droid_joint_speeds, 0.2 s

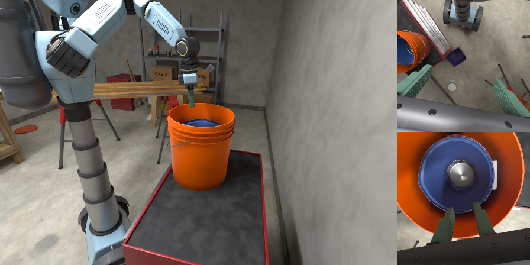R joints 135 -20 139 113 59 50 -38, 412 -356 372, 8 -2 -100, -45 -89 -2, 34. L joints 161 16 -113 75 -25 110 -123, 290 80 759, 0 0 -100, 0 100 0, 110. Torso joints 482. Camera 26 -1038 628, 47 76 -45, 86 -52 3

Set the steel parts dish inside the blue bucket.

[0.24, -0.01, 0.17, 0.34, -0.15, -0.19, 1.47, 0.69, 0.00, -0.01, 0.00, -0.01, 0.00, 0.01, 0.00, 0.00, -0.002]
